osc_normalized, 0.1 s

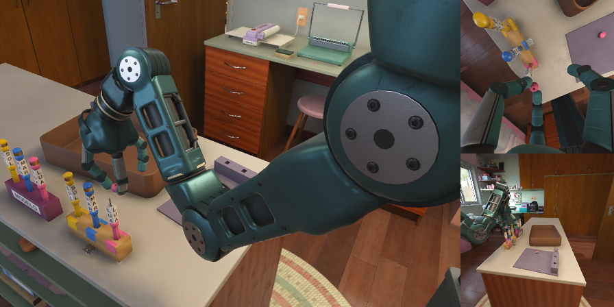R 482 -189 190, 0 -1 -100, -96 -27 1, 50, tips 0 -19 154, 56 32 153, -14 8 153. Base. Camera 158 244 614, 20 -80 -56, -96 -28 6

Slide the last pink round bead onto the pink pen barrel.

[0.020, 0.019, 0.006, 0.000, 0.000, 0.000, 0.34, 0.000, 0.000, 0.000, 0.000, 0.000, 0.000, 0.000, 0.000, 0.000, 0.000, 0.000, 0.000]
